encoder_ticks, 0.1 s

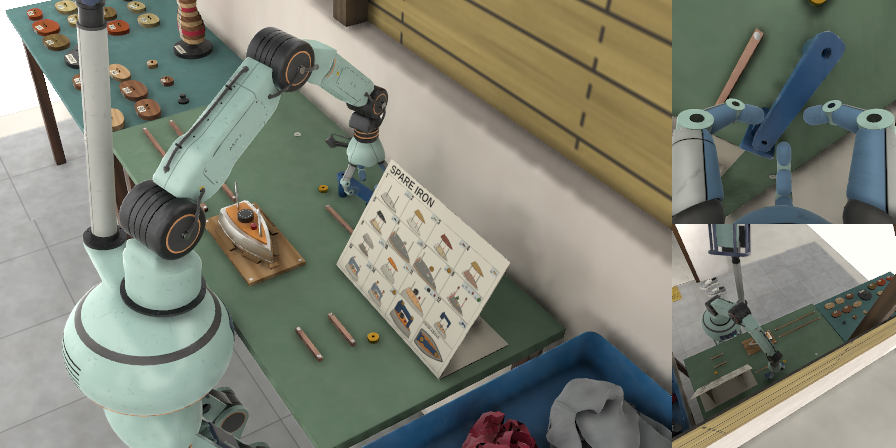R joints -18 43 83 -4 46 12, 537 179 66, 0 -1 -100, 99 15 0, 48, tips 0 -32 133, 27 16 133, -28 16 132. Torso joints 276. Base. Camera -335 -1155 1246, 39 67 -63, 86 -51 0
1844,2540,2991,2004,2576,2180,48,0,-32,133,27,16,133,-28,16,132,276,0,0,2048

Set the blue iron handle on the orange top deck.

1845,2554,2992,2003,2561,2180,48,0,-32,133,28,16,132,-28,16,132,276,0,0,2048
